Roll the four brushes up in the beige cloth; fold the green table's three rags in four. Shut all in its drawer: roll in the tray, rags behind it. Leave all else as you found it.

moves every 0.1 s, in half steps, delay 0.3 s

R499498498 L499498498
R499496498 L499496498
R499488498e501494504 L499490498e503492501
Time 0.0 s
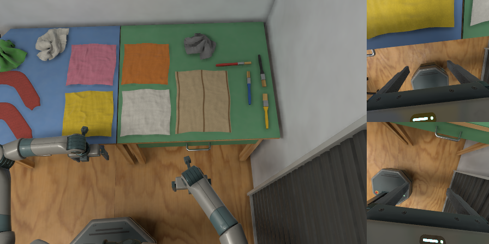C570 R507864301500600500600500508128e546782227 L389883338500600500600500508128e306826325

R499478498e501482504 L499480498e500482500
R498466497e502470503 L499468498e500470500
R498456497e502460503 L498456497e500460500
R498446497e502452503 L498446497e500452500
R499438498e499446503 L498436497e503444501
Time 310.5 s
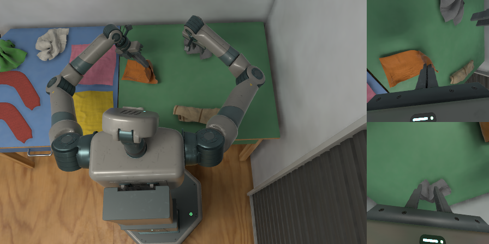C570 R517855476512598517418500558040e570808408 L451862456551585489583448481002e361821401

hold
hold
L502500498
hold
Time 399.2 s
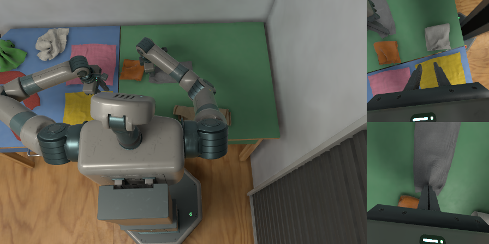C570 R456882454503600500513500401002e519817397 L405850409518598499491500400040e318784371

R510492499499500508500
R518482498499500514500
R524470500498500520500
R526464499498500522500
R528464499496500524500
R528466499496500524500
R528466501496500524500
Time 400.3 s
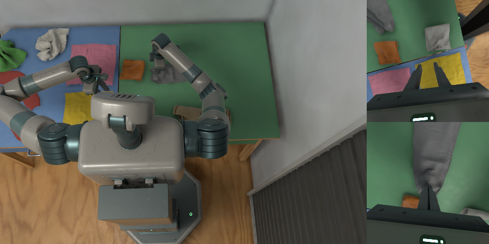C570 R463874454481598498513500401002e534819393 L405850409518598499491500400040e318784371

R536468502497498528500
R536468502497498528500
R538468502495500531500
R541468504495500531500
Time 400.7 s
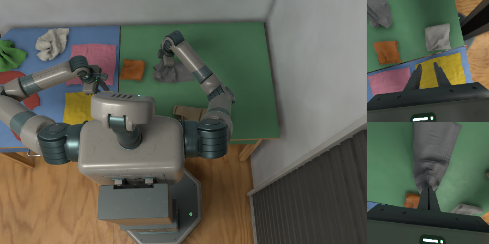C570 R469868455466594496513500401002e543820390 L405850409518598499491500400040e318784371

R541468504495500533500
R543468504497500532500e543496484
R541470504497500530500
R530478503498500522500
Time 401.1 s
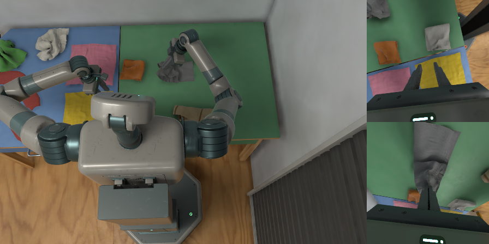C570 R476863456448585493513500401002e551821387 L405850409518598499491500400040e318784371

R516488500
hold
hold
hold
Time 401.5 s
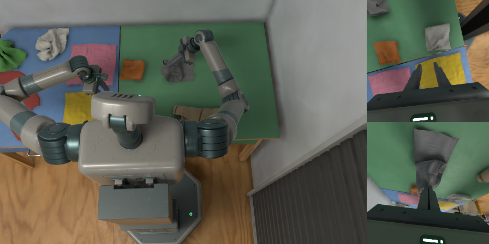C570 R481859456437577492513501401002e556821384 L406850409518598499491500400040e318784371

hold
hold
hold
R512500499499502510500
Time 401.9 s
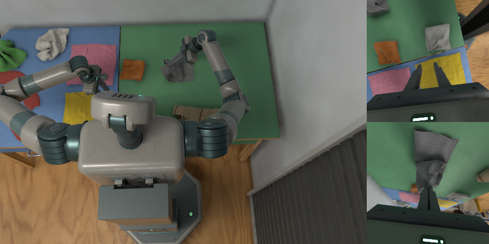C570 R481859456437577492513501401002e556821384 L405850409518598499491500400040e318784371

R524504502498502520500
R534508503497502526500
R536512502497504528500
R536514502497504526500
R536514502498504524500
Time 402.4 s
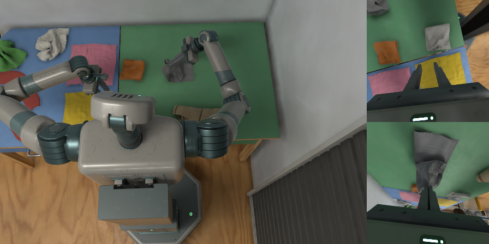C570 R483859457432573492513501401002e557821382 L405850409518598499491500400040e318784371

R534516503498502522500
R532518503498502520500
R530518503498502518500
R530520501498502516500
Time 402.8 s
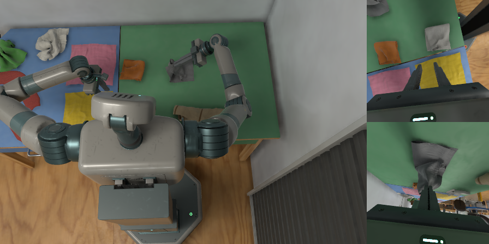C570 R490862458420560492511501401002e559823379 L406850409518598499491500400040e318784371

R530520501500502516500
R528524501499502514500
R528526503499502514500
R526528503499502512500
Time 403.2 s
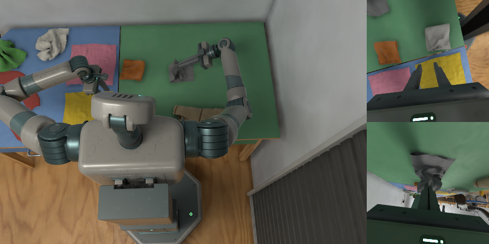C570 R494865458415552492510500400002e559823379 L406850409518598499491500400040e318784371

R526532501499502510500
R524536500499502508500
R524538500499500506500
R522536502501500506500
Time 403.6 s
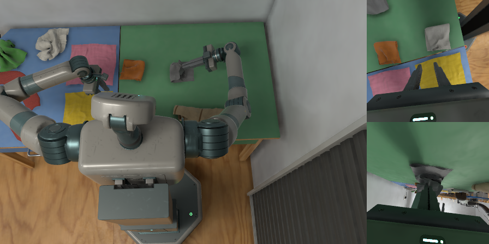C570 R499870459411545493508500400002e558822381 L406850409518598499491500400040e318784371

R516524500
hold
hold
hold
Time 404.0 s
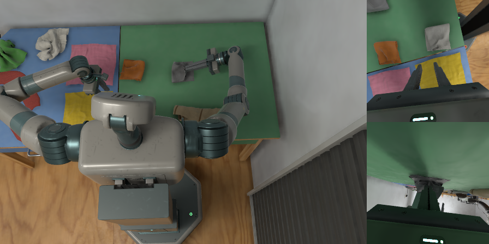C570 R503876460409540493508500400002e555820385 L406850409518598499491500400040e318784371

hold
hold
R502498498500500500510
R502498498500500500506
